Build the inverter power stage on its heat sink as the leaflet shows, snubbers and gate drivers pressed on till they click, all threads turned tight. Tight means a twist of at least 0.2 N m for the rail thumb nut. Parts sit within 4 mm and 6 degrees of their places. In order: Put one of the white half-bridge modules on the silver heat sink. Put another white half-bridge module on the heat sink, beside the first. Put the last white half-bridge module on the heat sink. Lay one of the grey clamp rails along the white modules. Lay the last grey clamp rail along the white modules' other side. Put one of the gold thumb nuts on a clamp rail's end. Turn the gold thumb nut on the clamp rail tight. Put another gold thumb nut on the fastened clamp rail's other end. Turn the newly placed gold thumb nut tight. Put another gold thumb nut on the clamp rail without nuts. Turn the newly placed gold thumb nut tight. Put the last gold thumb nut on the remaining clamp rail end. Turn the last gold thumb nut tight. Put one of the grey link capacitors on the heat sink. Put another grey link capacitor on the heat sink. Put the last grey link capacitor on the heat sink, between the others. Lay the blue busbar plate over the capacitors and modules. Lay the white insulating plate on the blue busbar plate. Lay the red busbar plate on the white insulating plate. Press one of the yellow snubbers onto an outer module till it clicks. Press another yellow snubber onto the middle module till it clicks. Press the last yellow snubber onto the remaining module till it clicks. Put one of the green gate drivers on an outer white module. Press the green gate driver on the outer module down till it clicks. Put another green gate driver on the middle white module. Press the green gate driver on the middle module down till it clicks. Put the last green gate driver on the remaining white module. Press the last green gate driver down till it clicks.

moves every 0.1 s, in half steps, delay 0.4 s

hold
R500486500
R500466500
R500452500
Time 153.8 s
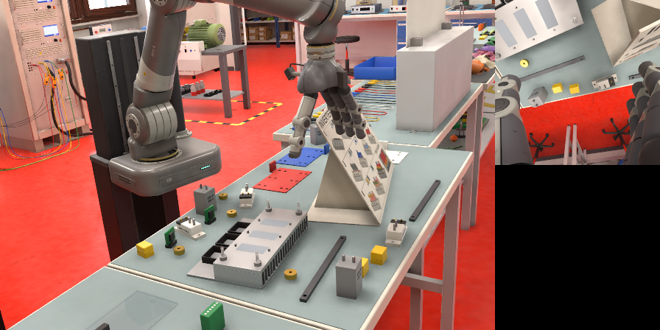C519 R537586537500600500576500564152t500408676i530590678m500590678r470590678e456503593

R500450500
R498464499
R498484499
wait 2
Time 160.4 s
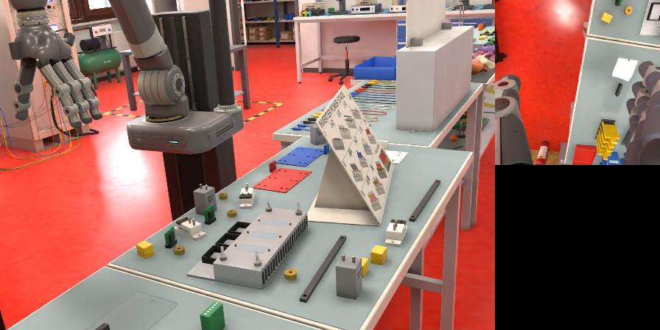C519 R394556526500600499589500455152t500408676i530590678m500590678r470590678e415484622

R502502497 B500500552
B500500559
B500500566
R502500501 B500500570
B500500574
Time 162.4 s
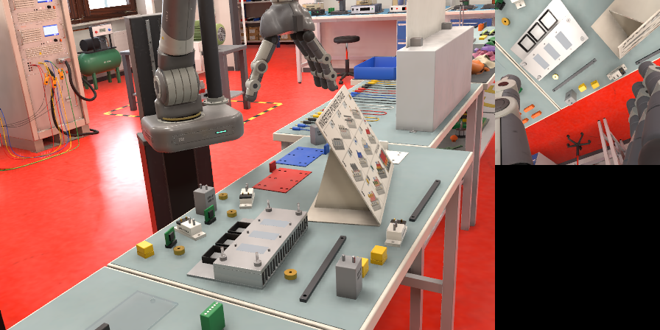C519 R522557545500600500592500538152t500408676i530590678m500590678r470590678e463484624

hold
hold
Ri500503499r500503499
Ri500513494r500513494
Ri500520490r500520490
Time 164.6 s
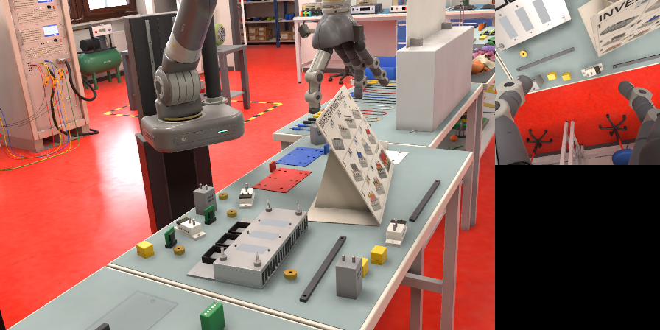C519 R551569539499600501572500570116t500426676i530625657m500565678r470625657e482502606

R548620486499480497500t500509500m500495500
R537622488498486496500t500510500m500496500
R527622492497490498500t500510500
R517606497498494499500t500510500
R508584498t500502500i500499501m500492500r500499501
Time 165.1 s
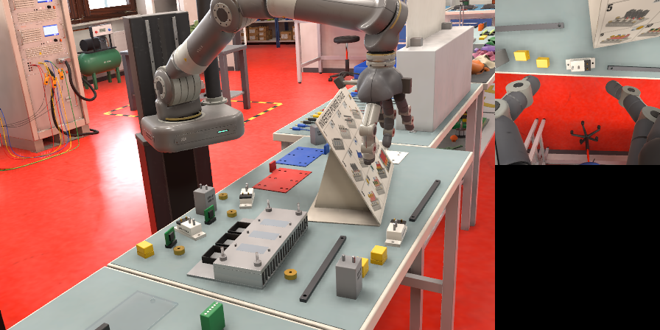C519 R569599534499600501551500586090t500437676i530625657m500550678r470625657e496523596

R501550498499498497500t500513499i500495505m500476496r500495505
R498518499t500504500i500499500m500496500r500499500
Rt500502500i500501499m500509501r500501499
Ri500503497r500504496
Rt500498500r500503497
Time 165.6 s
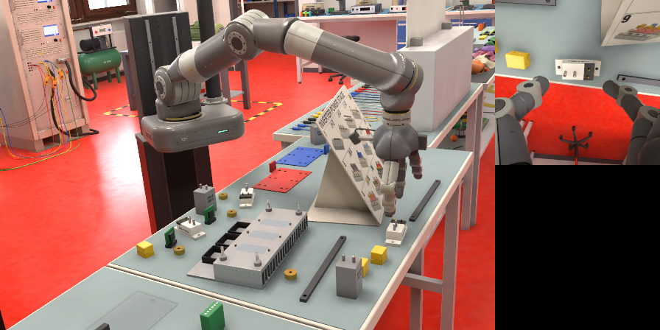C519 R575627533499600501545500589071t500448676i530624657m500543678r470624657e500535592

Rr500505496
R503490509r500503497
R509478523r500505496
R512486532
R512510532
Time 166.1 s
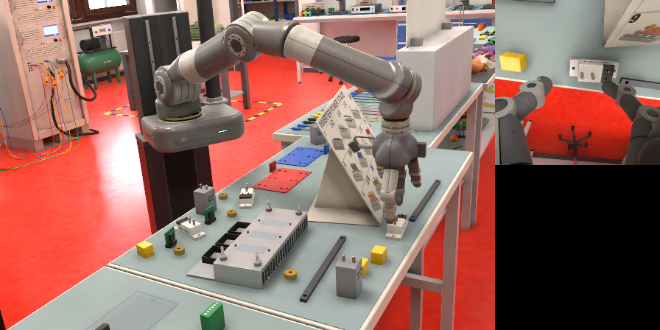C519 R575628532500600500544500590071t500452676i530624657m500546678r470620661e500534592

R509522523r500501499
hold
R499500502
hold
R500500500t500501500m500499500
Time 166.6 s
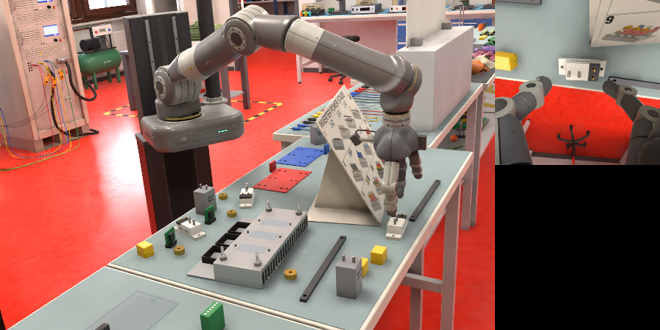C519 R578628539500600500544500590071t500452676i530624657m500546678r470625657e501531594

R500516500
R500544500
R500558500
R500556500
R500536500
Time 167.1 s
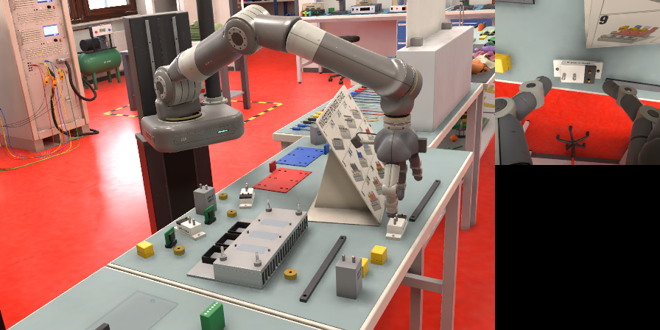C519 R578629540500600500544500590071t500452676i530624657m500546678r470625657e501531594

R499516502
hold
Rt500501500m500499500
Rt500505500m500495500
hold
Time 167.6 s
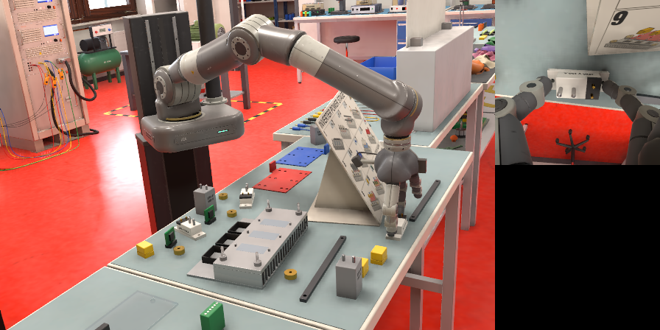C519 R578641540500600500544500590070t500452676i530624657m500546678r470625657e502537592

Rt500505500m500495500
Rt500505500m500495500
Rt500505500m500495500
Rt500501500m500498500
Rt500510498i500497503m500484496r500497503
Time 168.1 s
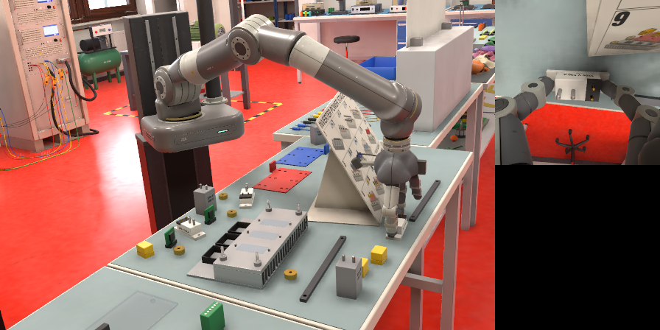C519 R578641540500600500544500590063t500456676i530624657m500542678r470625657e502536592

Rt500519495i500494505m500470491r500493506
Rt500525493i500493506m500462487r500493506
Ri500492506r500492506
Rt500525493i500492506m500462487r500492506
Ri500492506r500492506
Ri500492505r500492505
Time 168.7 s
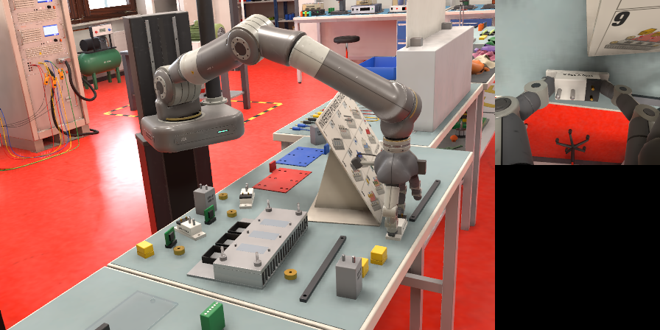C519 R578641540500600500544500590056t500459676i530620660m500538678r470620661e502536592

Ri500492505r500492505
Ri500492505r500493504
Ri500492505r500493504
Ri500492504r500494503
R500498500
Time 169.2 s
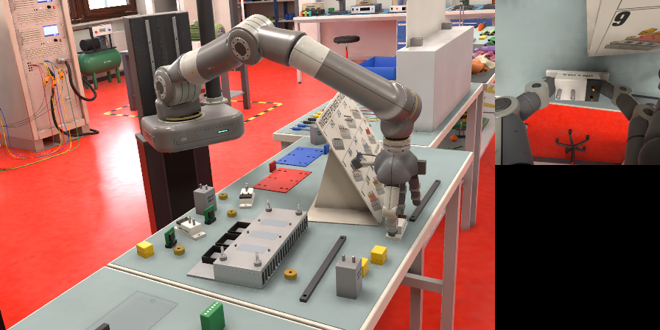C519 R578641540500600500544500590055t500460675i530608669m500538678r470608670e502536592

Ri500496502r500496502
R500498500i500497501r500496502
hold
hold
R493476493500504500500
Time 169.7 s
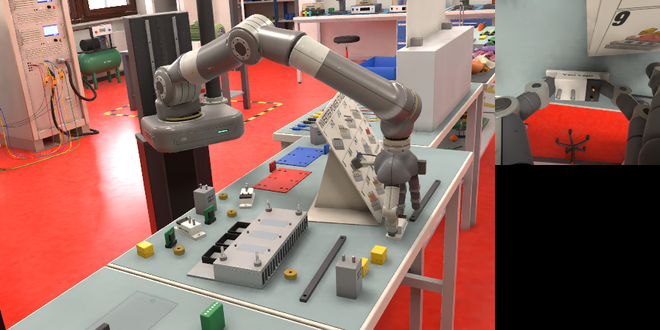C519 R578641540500600500544500590055t500460675i530597675m500538678r470599675e502536592

R482454481500510500500
R456444461500526500500
R431448444500542500500
R411454438500552500500
R400460445500560500500
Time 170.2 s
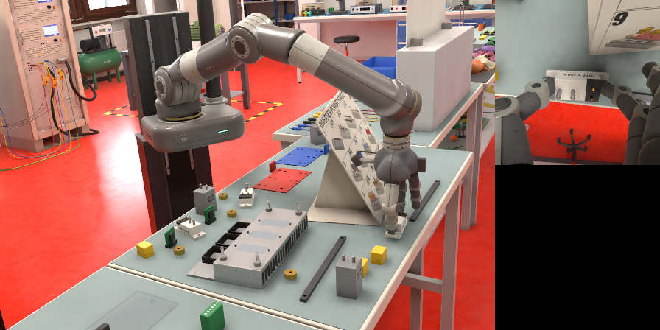C519 R576636538500600500548500588055t500460675i530594676m500538678r470596676e501534593

R390466460500566500500
R384470475502570501500
R382474496502572501500
R383480513500572500500
R384488533500570500500
